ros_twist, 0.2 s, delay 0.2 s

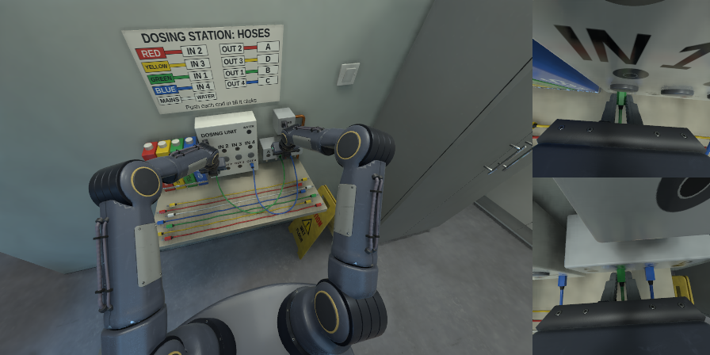R 693 -255 143, 54 1 -84, 1 -100 0, 14. L 694 66 98, 48 0 -88, 0 -100 0, 16. Base. Camera 46 -20 706, 66 -17 -73, -25 -97 0

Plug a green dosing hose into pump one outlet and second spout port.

right_twist: {linear: {x: -0.021, y: 0.000, z: 0.020}, angular: {x: 0.03, y: -0.01, z: -0.03}}
right_gripper: {position: 0.028}
left_twist: {linear: {x: -0.018, y: 0.001, z: 0.016}, angular: {x: 0.00, y: 0.00, z: 0.00}}
left_gripper: {position: 0.028}
cmd_vel: {linear: {x: 0.004, y: 0.000}, angular: {z: 0.00}}
